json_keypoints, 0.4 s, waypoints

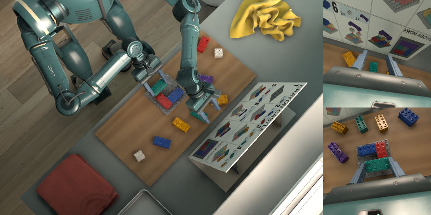R 460 -9 66, 60 3 -80, 5 -100 0, 62. L 687 52 111, 57 8 -82, 15 -99 1, 54. Base. Camera 951 -405 1711, -24 20 -95, 68 74 -2
{"right": {"points": [387.9, -12.5, 161.3, 458.2, 32.5, 65.7, 462.5, -49.8, 65.6]}, "left": {"points": [618.6, 42.6, 209.0, 692.9, 15.1, 111.5, 682.0, 88.6, 110.8]}, "base": [0.0, 0.0, 0.000]}

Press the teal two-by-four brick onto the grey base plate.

{"right": {"points": [385.6, -12.1, 153.0, 456.5, 26.9, 57.4, 459.6, -44.7, 57.3]}, "left": {"points": [618.1, 42.7, 209.0, 692.4, 15.0, 111.5, 681.7, 88.6, 110.8]}, "base": [-0.1, 0.0, 0.000]}
